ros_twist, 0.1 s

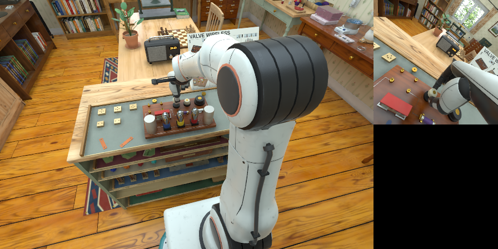R 662 44 84, 1 0 -100, 100 -1 1, 10, tips 21 45 176, 23 88 178, 9 64 89, -14 61 80, -31 59 72. Base. Camera 16 139 673, 62 -14 -77, -23 -97 0

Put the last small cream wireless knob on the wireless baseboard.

twist: {linear: {x: 0.001, y: 0.007, z: -0.009}, angular: {x: 0.00, y: 0.00, z: 0.00}}
gripper: {position: 0.000}
thumb: {thumb_x: 0.011, thumb_y: -0.002, thumb_z: 0.003}
index: {index_x: 0.000, index_y: 0.000, index_z: 0.000}
middle: {middle_x: 0.000, middle_y: 0.000, middle_z: 0.000}
ring: {ring_x: 0.000, ring_y: 0.000, ring_z: 0.000}
little: {little_x: 0.000, little_y: 0.000, little_z: 0.000}
cmd_vel: {linear: {x: 0.000, y: 0.000}, angular: {z: 0.00}}
